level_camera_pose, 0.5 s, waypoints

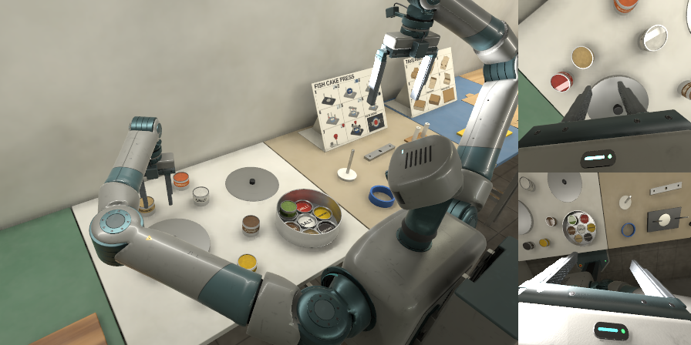R 383 409 879, 0 100 0, 95 0 31, 128. L -277 778 830, 2 100 -3, 97 -1 24, 63. Camera 882, 3 61 79, 100 -5 0
R596602470500600500595500531128 L431695457502600497597499524063

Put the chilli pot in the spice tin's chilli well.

L399698453500600500600500500063
